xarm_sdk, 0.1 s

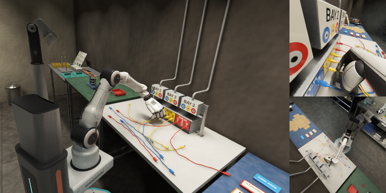R 716 -156 41, 41 -17 -90, -36 -93 1, 0, tips 25 54 154, 27 76 156, 9 62 99, -14 58 88, -31 56 80. Base. Camera -457 -654 686, 81 47 -35, 52 -85 9
arm.set_servo_cartesian([716.5, -155.5, 41.4, 179.4, -26.0, -20.9])
arm.set_gripper_position(0)
arm.move_thumb(24.6, 54.0, 154.0)
arm.move_index(26.7, 75.7, 156.4)
arm.move_middle(9.3, 62.3, 99.2)
arm.move_ring(-13.8, 57.9, 88.2)
arm.move_little(-30.5, 56.3, 79.8)
base.move(0.0, 0.0, 0.0)

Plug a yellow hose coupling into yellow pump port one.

arm.set_servo_cartesian([726.9, -158.2, 42.4, 179.4, -26.0, -20.8])
arm.move_thumb(25.2, 57.0, 152.6)
arm.move_index(27.2, 72.5, 154.9)
arm.move_middle(9.3, 62.3, 99.0)
arm.move_ring(-13.9, 58.3, 88.6)
arm.move_little(-29.5, 56.4, 80.2)
base.move(-0.1, 0.0, 0.0)
